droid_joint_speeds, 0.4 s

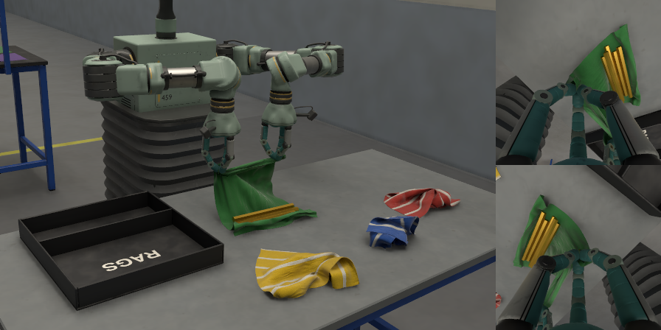R joints 98 27 -91 101 -118 111 39, 485 -95 139, 0 0 -100, -100 0 0, 1, tips 0 -6 147, 7 6 146, -9 5 146. L joints 98 26 -90 101 -119 112 39, 483 91 139, -1 0 -100, 100 1 -1, 0, tips 0 5 147, 8 -7 147, -5 -3 145. Torso joints 346. Base. Camera 1646 -884 655, -75 57 -34, 59 81 4

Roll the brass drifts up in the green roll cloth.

[-0.08, 0.07, 0.02, 0.30, -0.10, -0.05, 0.26, 0.78, 0.000, 0.000, 0.000, 0.000, 0.000, 0.000, 0.000, 0.000, 0.000, -0.10, 0.06, 0.04, 0.32, -0.16, -0.01, 0.24, 0.76, 0.000, 0.000, 0.000, 0.000, 0.000, 0.000, 0.000, 0.000, 0.000, -0.004, 0.000, 0.000, 0.000]
